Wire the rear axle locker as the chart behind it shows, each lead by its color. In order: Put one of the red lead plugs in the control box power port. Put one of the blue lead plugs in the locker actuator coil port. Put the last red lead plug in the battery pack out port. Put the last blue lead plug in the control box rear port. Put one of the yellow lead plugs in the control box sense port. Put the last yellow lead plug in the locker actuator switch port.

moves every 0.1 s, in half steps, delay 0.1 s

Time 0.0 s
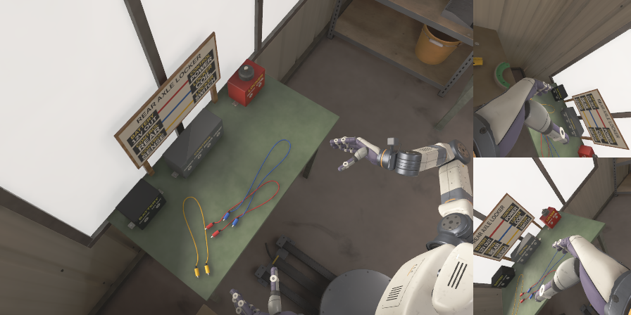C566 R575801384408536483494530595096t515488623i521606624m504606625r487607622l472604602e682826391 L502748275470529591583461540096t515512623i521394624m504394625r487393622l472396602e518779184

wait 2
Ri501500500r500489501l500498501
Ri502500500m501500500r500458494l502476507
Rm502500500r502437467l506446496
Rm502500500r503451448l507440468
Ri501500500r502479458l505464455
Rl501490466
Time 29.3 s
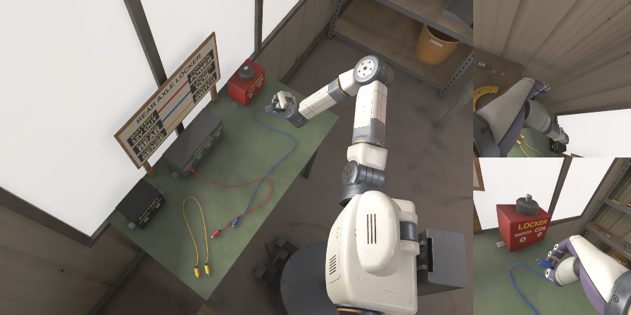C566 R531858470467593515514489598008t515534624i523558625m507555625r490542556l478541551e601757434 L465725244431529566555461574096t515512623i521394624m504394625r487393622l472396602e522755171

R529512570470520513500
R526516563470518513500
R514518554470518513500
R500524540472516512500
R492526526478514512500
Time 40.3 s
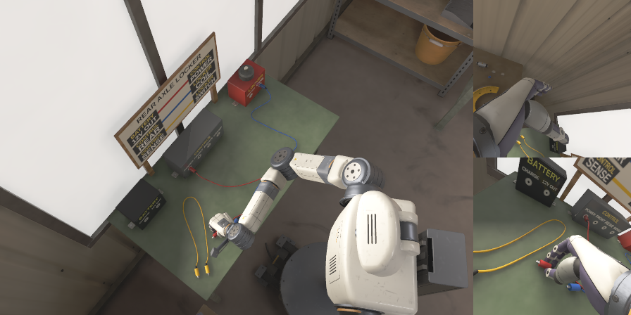C566 R468874337490599495436497577007t514534625i525556627m506555626r490540560l479539555e535831390 L464725244431529566555461574096t515512623i521394624m504394625r487393622l472396602e522755171

R490432504495510519500e492484511
R483436505492516524500r500501497l500501498e495490507
R475452506488522526500
R471468509486526526500
R467478511485528523500r500501499l500501499
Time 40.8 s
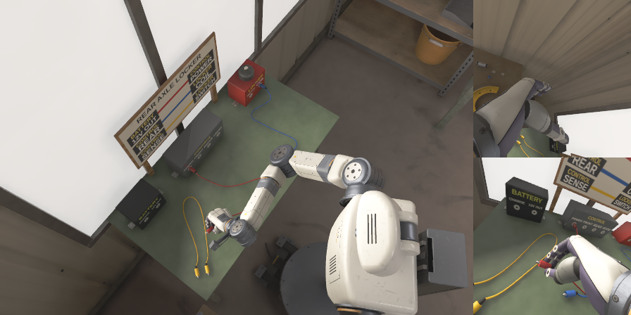C566 R462860338469595491450492586007t514534625i525556627m506555626r490541557l478540552e534830390 L465724244431529566555461574096t515512623i521394624m504394625r487393622l472396602e522755171

R463480512485532519500
R459482510484534515500
R455486511483534511500r499501499l500501499
R453492511481532507500e482498472
R455496513476530504500e482498474
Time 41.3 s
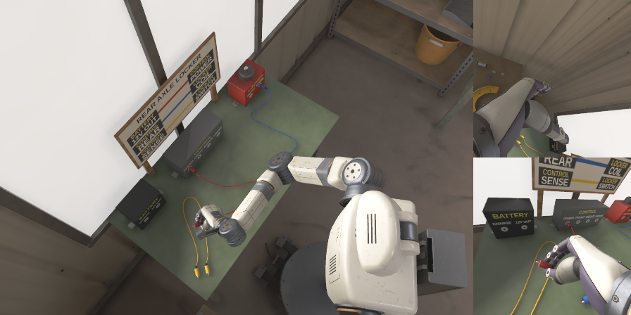C566 R451856341455588488477501597007t514534625i525556627m506555626r490542556l478542551e531831384 L465724244431529566555461574096t515512623i521394624m504394625r487393622l472396602e522755171

R455500513474530502500e484500476
R459506512472526500500e490502477
R463508512468522501500e498504484
R468510513466518501500e505506491
R474512512464514504500e508508497
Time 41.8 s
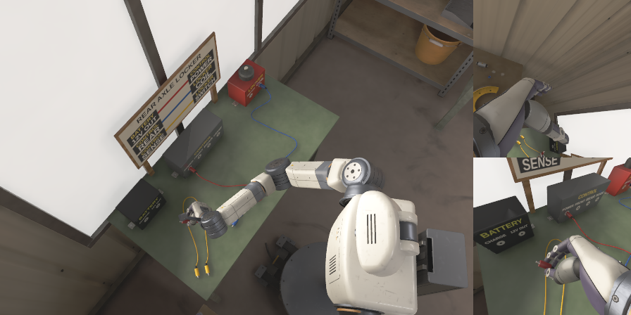C566 R441857344450583476499528596007t514534625i525556627m506556626r490542556l478542551e529832379 L464725244431529566555461574096t515512623i521394624m504394625r487393622l472396602e522755171

R474512512462512504500e510510502
R476516512462510504500e513512504
R477518510462508502500e515512504
R478520512462508502500
R476524514462508504500
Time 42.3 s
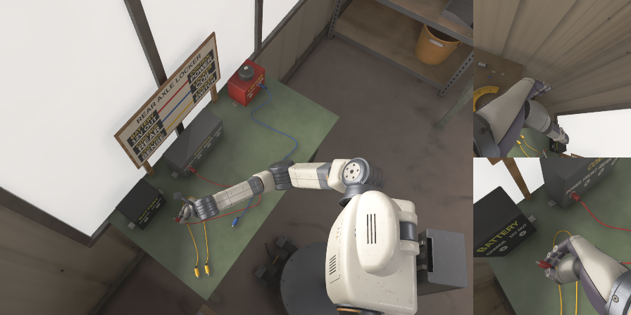C566 R434861346445570454506558581007t514534625i525556627m506556626r490542556l478542551e532834379 L464724244431529566555461574096t515512623i521394624m504394625r487393622l472396602e522755171

R476528516464506506500
R480528517470504505500
R486524514478504501500
R491516507488502500500
R496506503496500501500
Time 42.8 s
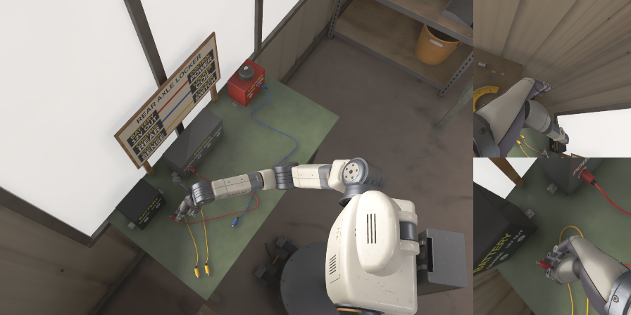C566 R429867349441556441508576565007t514534625i525556627m506556626r490542556l478542551e535837379 L464724245431529566555461574096t515512623i521394624m504394625r487393622l472396602e522755171

hold
R500500500
hold
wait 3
R491498507492508489500
R480498513484516478500
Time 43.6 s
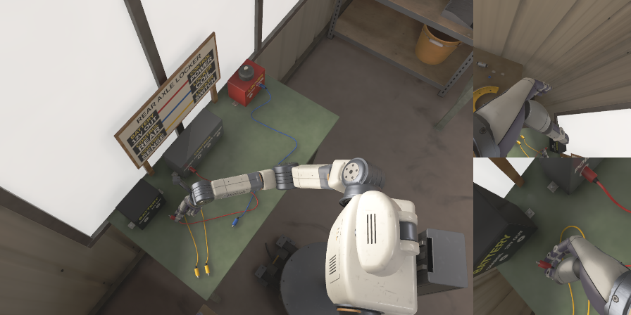C566 R429867349441556441508576564007t514534625i525556627m506556626r490542556l478542551e534836379 L465724244431529566555461574096t515512623i521394624m504394625r487393622l472396602e522755171

R474496514482518478500
R478500514485516482500
R480498515487514484500
R480498515489512483500
R482498513489512483500
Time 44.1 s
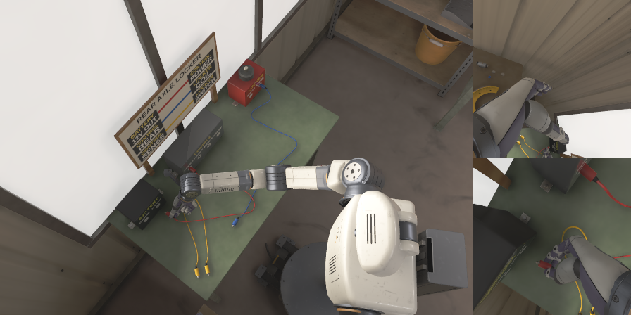C566 R423867353443558442530581550007t514534625i525556627m506556626r490542556l478542551e524828375 L465724244431529566555461574096t515512623i521394624m504394625r487393622l472396602e522755171

R482498513490512485500
R481498511488514486500
R484498513490512485500
R486500512495508491500
R487500508
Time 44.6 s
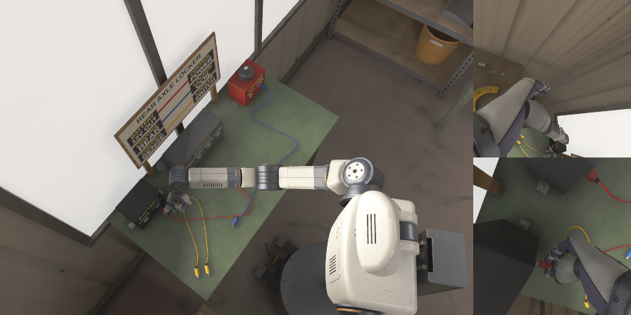C566 R419866357445560442546580539007t514534625i525556627m506556626r490542556l478542551e516820372 L465724244431529566555461574096t515512623i521394624m504394625r487393622l472396602e522755171

R489500508
R489498508
R489498508
R487496508500502502500
R483492511
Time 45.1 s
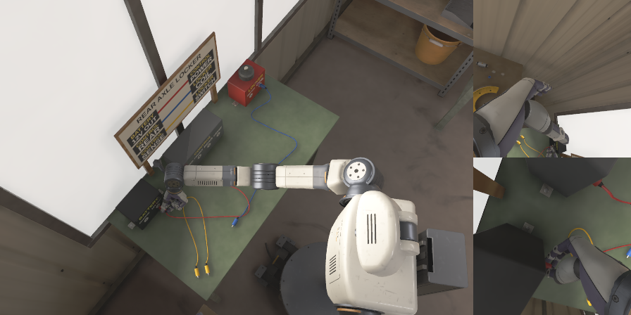C566 R416866358445560442547580538007t513534625i525556627m506556626r490542556l478542551e514816371 L465724244431529566555461574096t515512623i521394624m504394625r487393622l472396602e522755171

R482492513
R480490513502502502500
R476490516503504504500
R478490514
hold
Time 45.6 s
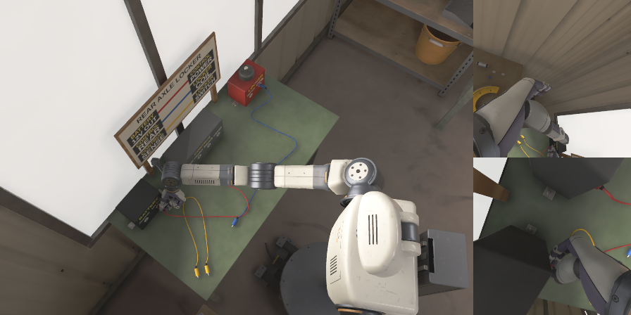C566 R414866360444561443548579538007t511535625i525557627m505557626r490542556l478542551e511812370 L465724244431528566555461574096t515512623i521394624m504394625r487393622l472396602e522755171

hold
R491496505501500504500
R498500502501498504500
R502502500498498502500
R504502497t504517494i497489496m500492496
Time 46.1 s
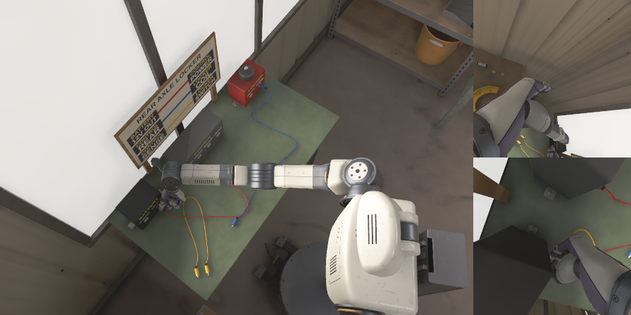C566 R415866360444560443547580538007t512535625i525557627m505557626r490542556l478542551e512814371 L465724244431529566555461574096t515512623i521394624m504394625r487393622l472396602e521755171

R506502497t501506498i499497499m500497499
Rt499499500i500501500m500502500
R504502497500498500500t499498500i500504500m499504500
Rt499497500i500506500m499506500
Rt501491499i499512499m500510500r500500503l501498503
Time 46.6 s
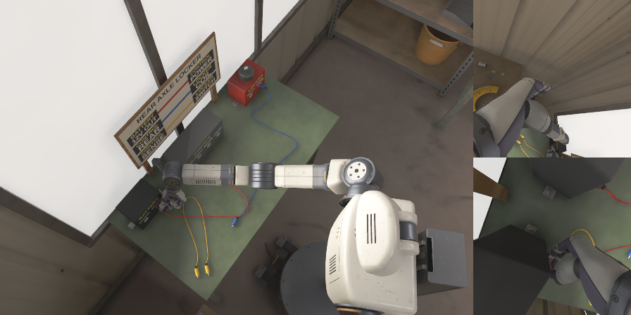C566 R415866359444560442546580538014t512531625i525561627m505561626r490542556l478542551e513815371 L465724244431529566555461574096t515512623i521394624m504394625r487393622l472396602e522755171

Rt502492499i499508499m501507500r500499503l500499503
Rt503496499i499504499r500498507l501498506
R502498502t502500500r500500504l500499503
R515488504i500499500r500500503
R531478507502500500500t500501500r500500502l500500502
